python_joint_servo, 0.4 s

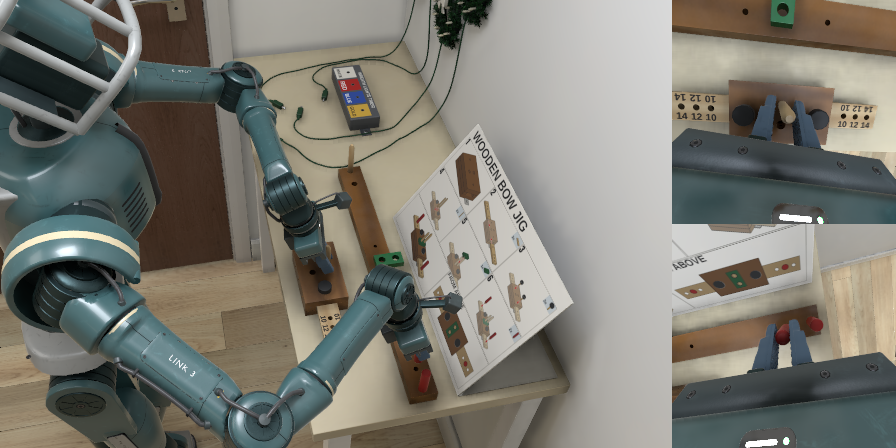R joints 64 45 -70 91 -123 76 45, 568 -244 97, 35 0 -94, 0 -100 0, 15. L joints 68 18 -89 102 -132 84 78, 451 -2 72, 35 -5 -93, -14 -99 0, 22. Torso joints 501. Base. Camera 245 -873 1185, 16 65 -75, 98 -21 3
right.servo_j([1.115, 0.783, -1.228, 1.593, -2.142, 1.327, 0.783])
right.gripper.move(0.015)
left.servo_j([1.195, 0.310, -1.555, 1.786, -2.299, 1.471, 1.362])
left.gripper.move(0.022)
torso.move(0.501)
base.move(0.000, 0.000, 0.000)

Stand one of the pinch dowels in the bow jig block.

right.servo_j([1.130, 0.787, -1.220, 1.604, -2.128, 1.350, 0.781])
right.gripper.move(0.000)
left.servo_j([1.202, 0.310, -1.547, 1.791, -2.288, 1.481, 1.361])
